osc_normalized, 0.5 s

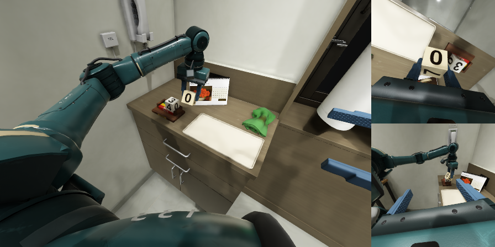R 357 -120 279, 16 98 -7, 97 -14 18, 110. L 563 246 149, 2 8 -100, -6 99 8, 49. Base. Head 27 43. Camera 104 37 455, 66 33 -68, 45 -89 0

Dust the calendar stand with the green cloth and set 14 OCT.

[0.000, 0.000, 0.000, 0.000, 0.000, 0.000, -1.00, 0.001, 0.483, 0.006, 0.213, -0.166, 0.749, 0.34, 0.000, 0.000, 0.000, 0.000, 0.000]
